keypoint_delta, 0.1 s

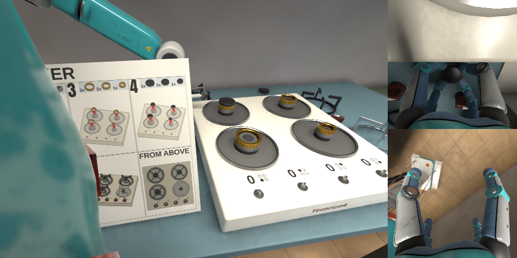R 407 -7 -234, 0 100 1, 15 1 -99, 126, tips 0 -73 123, 72 0 123, 0 72 123, -72 0 123. L -55 329 435, 0 100 -1, 82 -1 -57, 29, tips 0 20 121, 22 0 121, 0 -22 122, -21 0 122. Base. Head 52 38. Camera 340, 0 61 79, 100 0 0

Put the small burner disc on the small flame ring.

R500500500 L500490500488501509513500492t500471479i459500466m500541466r540500467 B500500500 E499500
